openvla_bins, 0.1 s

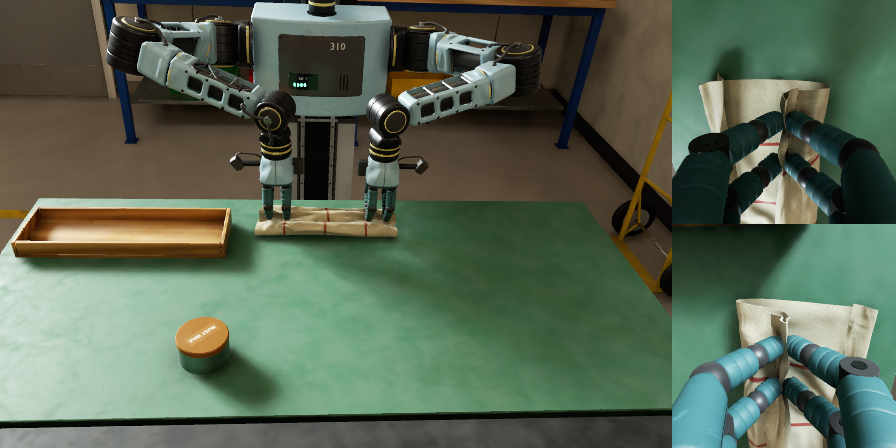R -121 -26 1227, -3 83 55, -4 -55 83, 0, tips 18 -7 131, 19 7 132, -19 5 132, -19 -9 131. L 88 -22 1235, -5 83 55, 4 55 -83, 0, tips 19 7 131, 19 -7 132, -19 -7 132, -19 7 132. Base. Camera 706, 4 -83 -56

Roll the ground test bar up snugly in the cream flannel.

128 127 129 128 128 128 0 128 128 128 128 128 128 128 128 128 128 128 128 128 127 130 128 128 128 0 128 128 128 128 128 128 128 128 128 128 128 128 128 128 128
